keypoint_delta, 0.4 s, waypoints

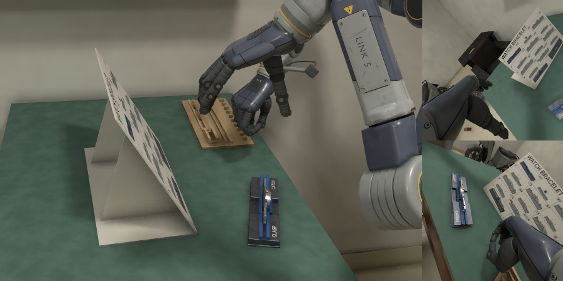R 118 589 1247, -2 100 3, -72 0 -69, 0, tips 18 39 106, 20 51 108, 6 43 69, -10 41 60, -21 40 54. L 65 334 810, 0 100 0, 99 0 -16, 96, tips 15 12 123, 21 -106 124, 4 -106 125, -13 -107 122, -28 -104 102. Base. Camera 676, 1 44 90, 100 -3 0

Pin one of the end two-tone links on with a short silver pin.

R510498405503501497498501504t501503498i500497498m500500501r500500500l500500500 L500500501 B500500500
